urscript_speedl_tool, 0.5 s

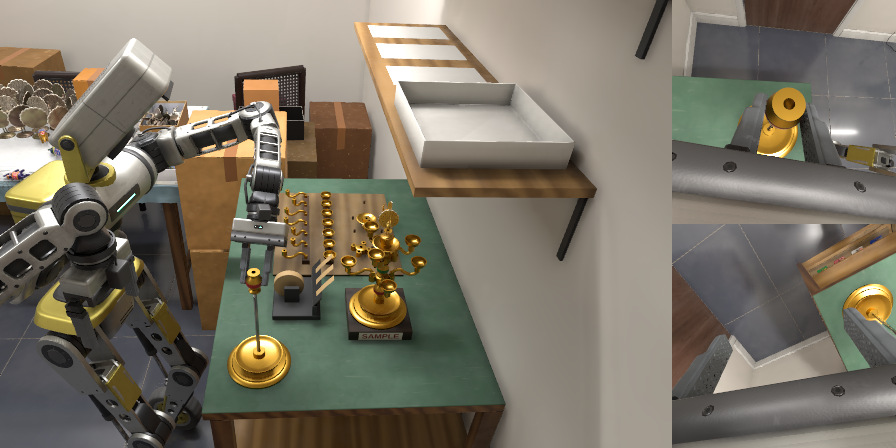R -341 618 582, 0 100 0, 21 0 98, 110. L -136 703 771, -7 74 -67, -99 0 11, 33. Base. Camera 966, 3 58 81, 100 -5 0

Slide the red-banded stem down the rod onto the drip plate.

speedl(in_tool([0.000, 0.000, 0.000, 0.00, 0.00, 0.00]), a=5) # right
rq_move(0) # right
speedl(in_tool([-0.017, 0.000, 0.017, 0.00, 0.00, 0.00]), a=5) # left
rq_move(255) # left
set_base([0.000, 0.000, 0.000])
